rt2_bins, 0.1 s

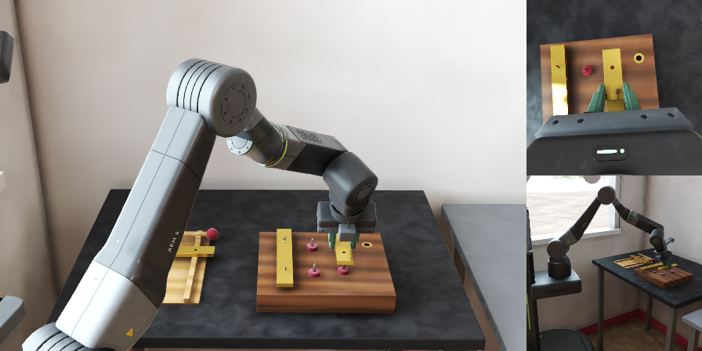R 670 -289 894, 49 11 -86, 21 -98 0, 31. Camera -633 -439 1644, 88 21 -42, 23 -97 -1

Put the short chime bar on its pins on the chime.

0 128 128 126 128 128 128 254
